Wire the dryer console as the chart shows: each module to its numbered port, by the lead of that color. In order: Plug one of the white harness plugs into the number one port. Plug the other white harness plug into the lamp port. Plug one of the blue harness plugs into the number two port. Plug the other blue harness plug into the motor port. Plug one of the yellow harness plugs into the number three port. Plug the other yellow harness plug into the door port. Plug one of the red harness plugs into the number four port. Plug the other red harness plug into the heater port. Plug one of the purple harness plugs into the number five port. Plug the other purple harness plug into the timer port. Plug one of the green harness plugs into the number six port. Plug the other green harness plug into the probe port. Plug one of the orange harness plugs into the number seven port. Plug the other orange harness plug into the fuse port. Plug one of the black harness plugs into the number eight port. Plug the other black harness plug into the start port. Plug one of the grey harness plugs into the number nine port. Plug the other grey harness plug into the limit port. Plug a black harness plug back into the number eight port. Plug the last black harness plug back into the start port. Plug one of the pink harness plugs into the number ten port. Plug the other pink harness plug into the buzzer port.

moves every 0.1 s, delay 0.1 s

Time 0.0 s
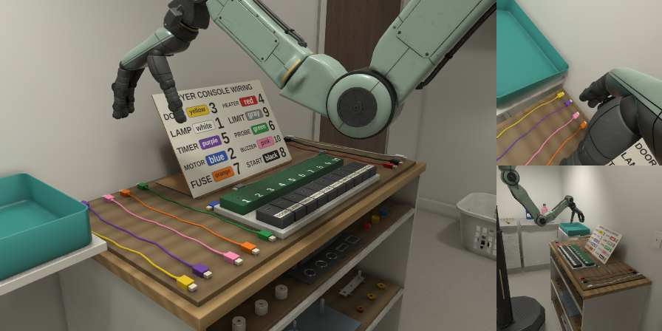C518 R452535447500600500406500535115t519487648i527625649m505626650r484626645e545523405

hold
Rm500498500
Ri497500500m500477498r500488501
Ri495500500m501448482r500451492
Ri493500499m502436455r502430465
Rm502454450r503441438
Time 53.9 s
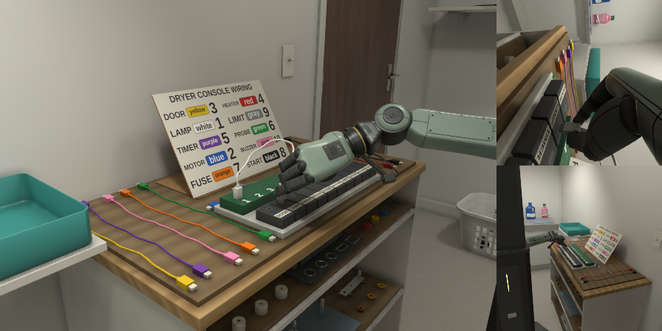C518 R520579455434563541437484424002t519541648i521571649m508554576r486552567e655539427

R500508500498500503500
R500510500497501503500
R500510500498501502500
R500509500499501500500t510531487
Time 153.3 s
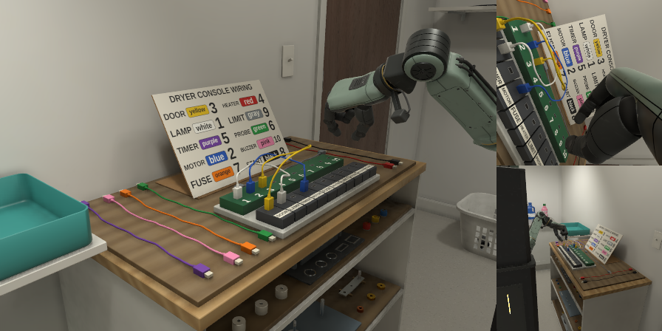C518 R558552476515580558411485543011t519535649i521578650m508552589r487548579e649552452

B437500498
B439500498
B440500499
B443500499
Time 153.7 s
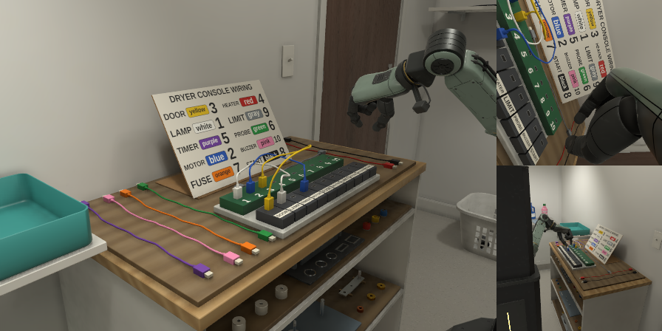C518 R576552498515580558411485543011t519535649i521578650m508552589r487548579e667552474

B446500499
B450500499
B454500499
B457500499
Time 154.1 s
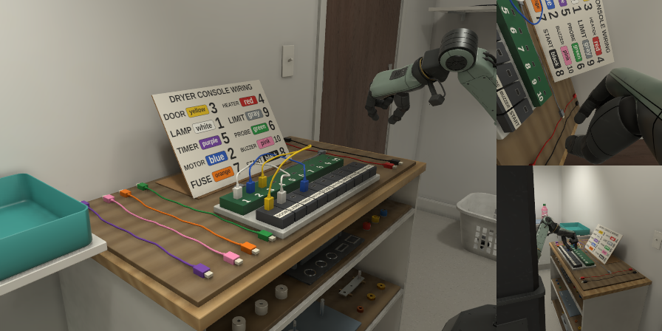C518 R592552517515580558411485544011t519535649i521578650m508552589r487548579e683552493

B462500499
B467500499
B472500500
R499500499 B477500500
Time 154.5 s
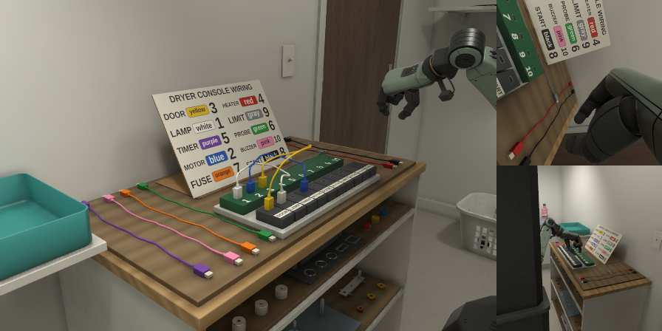C518 R603551531515580558411485544011t519535649i521578650m508552589r487548579e694552506

B482500500
B488500500
B494500500
hold
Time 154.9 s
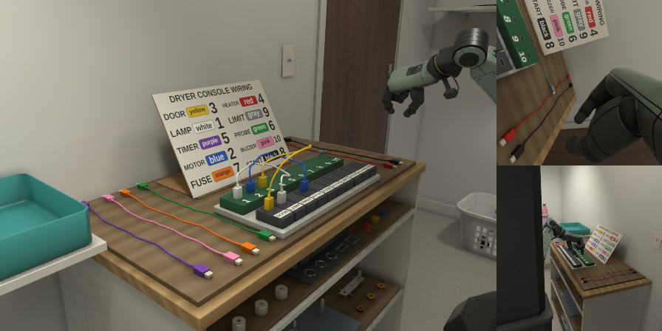C518 R608551537515580557411485544011t519535649i521578650m508552589r487548579e699552512

hold
hold
hold
hold
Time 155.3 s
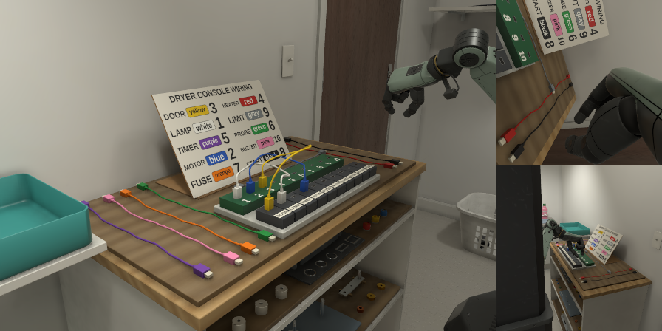C518 R608552537515580558411485544011t519535649i521578650m508552589r487548579e699552513

R500501501498498498500t500503500i500497500
R498504502496494496500t500504500i500495500
R497507505493489493500t500504500
R497510508490485490500t500504500i500495500
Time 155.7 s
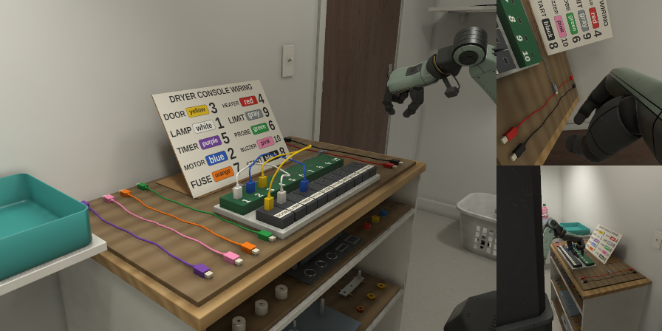C518 R608552538515581556409489541007t519537649i521575650m508552589r487548579e699552513

R497512510488481488500t500504500i500495500
R496514510487477488500t500504500i500495500
R496515510486474489500t500504500i500497500
R496515510486473491500t501505499i501494498
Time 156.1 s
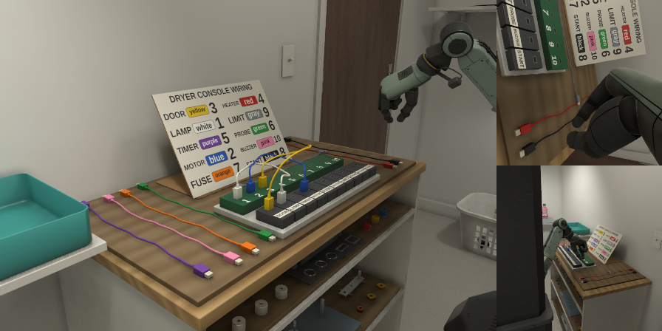C518 R606558541516587546401511513000t519542649i521569650m508552589r487548579e698552520

R496514511486472493500t500500501i500499500
R496514511486472495500t500500501
R496514511485473497500
R496515512483474498500t500501500
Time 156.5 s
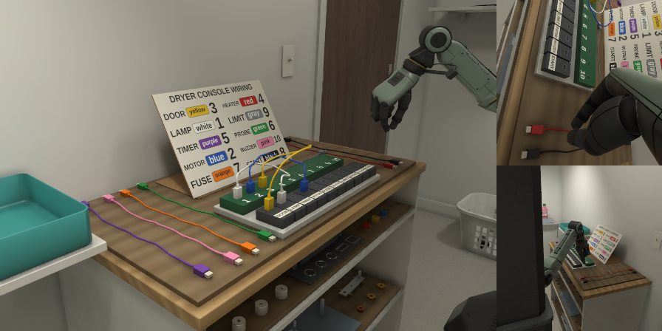C518 R604565545510594534408521468000t519544649i522567650m508552589r487548579e696551530

R496516512482475500500
R496518512482478502500
R497521510483484502500
R498523508486489500500
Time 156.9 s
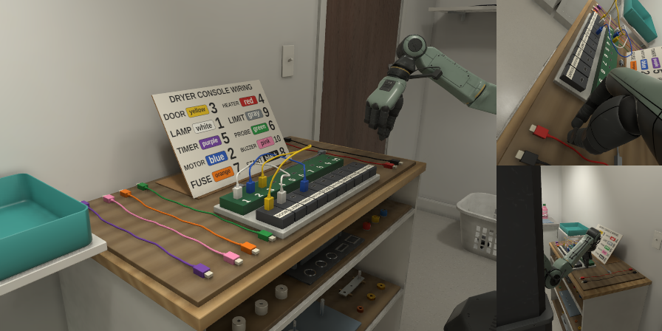C518 R602572549502599511427509432000t520545649i522567650m508552589r487548579e694548541

R499524504490494497500
R498522502493499495500
R499517501496501496500
R500511501499500497500
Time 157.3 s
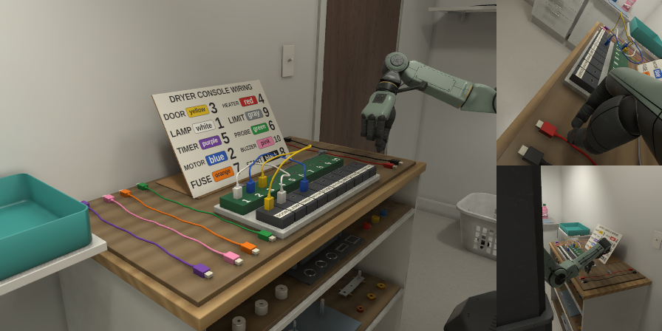C518 R601582550505600495435499424000t520545649i522567650m508552589r487548579e691545546

R500505500500500499500
hold
hold
hold
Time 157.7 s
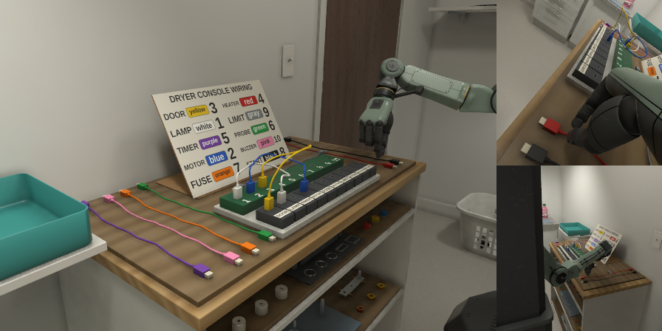C518 R601586551507599493434500425000t520545649i522567650m508552589r487548579e690545546

R500505500
R500511499500499500500
R502514498
R504514496500499500500
